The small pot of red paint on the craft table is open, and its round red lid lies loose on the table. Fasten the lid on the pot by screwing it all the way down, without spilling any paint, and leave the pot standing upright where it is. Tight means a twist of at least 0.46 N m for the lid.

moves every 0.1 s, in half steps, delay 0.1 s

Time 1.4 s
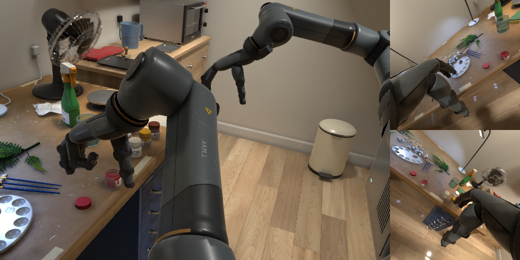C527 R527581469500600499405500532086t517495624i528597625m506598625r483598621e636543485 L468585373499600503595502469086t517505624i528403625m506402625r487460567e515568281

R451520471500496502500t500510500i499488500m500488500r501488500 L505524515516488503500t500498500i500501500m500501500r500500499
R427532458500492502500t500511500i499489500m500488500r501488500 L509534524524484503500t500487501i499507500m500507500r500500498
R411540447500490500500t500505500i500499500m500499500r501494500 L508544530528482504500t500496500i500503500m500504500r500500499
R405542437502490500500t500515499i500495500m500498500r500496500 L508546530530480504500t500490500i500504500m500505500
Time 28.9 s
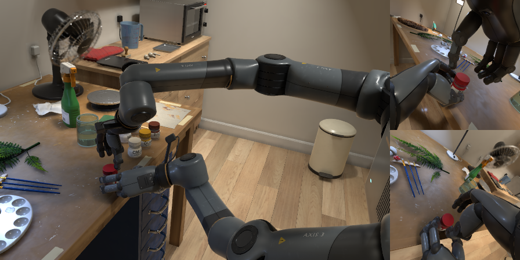C527 R458619441499600501439499579053t516512623i527581624m506581624r484581621e556558457 L458636440433550555567507574036t520478624i526423625m506426624r486457556e539604351

R565438542498490498500 Lt500502500i500497500m500497500
R563448540500490498500 L505496495t499512500i501492500m500492501r500501504e488498487
R551460531500490500500 L517496485t498516500i501487500m500486501r500503506e485508472
R531476519 L530494472t498515500i501488500m500487501r500502507e487520454
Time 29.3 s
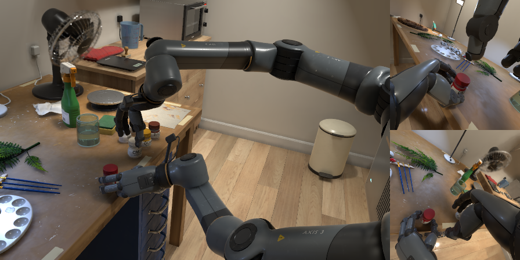C527 R470606449499600500433499575053t516512623i527581624m506581624r484581621e568551471 L459636440433550555567507574044t519481624i527419625m506422624r486457557e537603350

R513490507 L546490454i501494500m500493500r500501506
R502498500500500498500 L556480438i500500499r500500504
L559470424i500502500r500500503
L552466429
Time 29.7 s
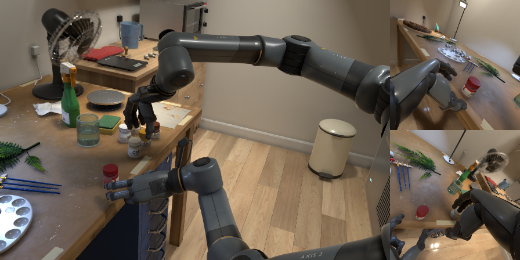C527 R474603452499600500431499573053t516512623i527581624m506581624r484581621e572550474 L468633430434550556567507574070t517496624i528408625m506410625r487460565e535610336

L538472445
L523482466
hold
L500498498
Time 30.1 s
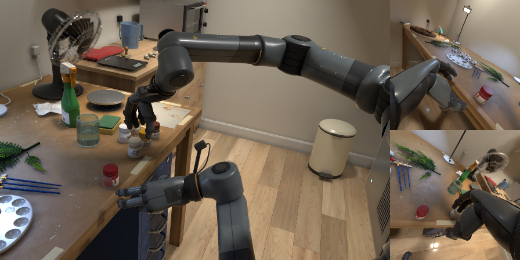C527 R474603451499600500431499573053t516512623i527581624m506581624r484581621e572550474 L477627418434550556567507574070t517497624i528410625m506410625r487460567e536615323

hold
hold
hold
hold
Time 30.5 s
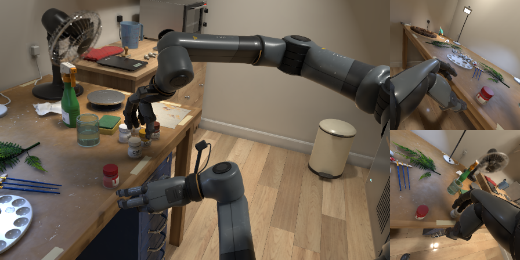C527 R474603452499600500431499573053t516512623i527581624m506581624r484581621e572550474 L477627417434550555567507574070t517497624i528410625m506410625r487460567e536615323

hold
hold
hold
hold
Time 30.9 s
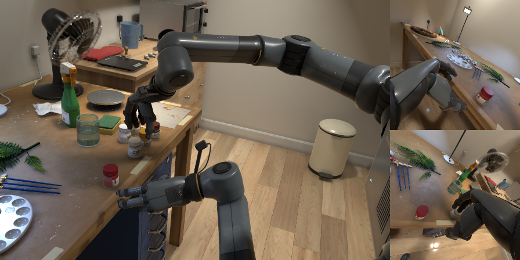C527 R474603452499600500431499573053t516512623i527581624m506581624r484581621e572550474 L477627417433550555567507574070t517497624i528410625m506410625r487460567e536615323

done
